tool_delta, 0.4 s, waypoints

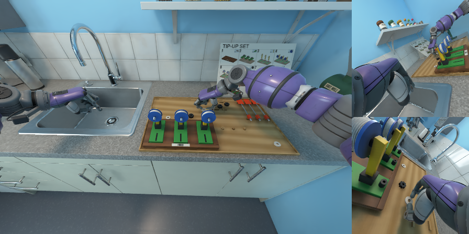R 143 387 456, 3 99 11, -96 0 29, 9, tips 18 30 107, 18 62 108, 6 44 65, -10 42 57. L -318 310 369, 42 87 27, -64 49 -59, 0, tips 21 -44 80, 17 -48 125, 6 -43 74, -10 -40 66. Base. Head 2 44. Camera 424, 0 69 72, 100 0 0

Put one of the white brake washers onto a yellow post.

R521526411495454495491t500502498i501496498m500500500r500499501 L500500500t500500500i500500500m500500500r500500500
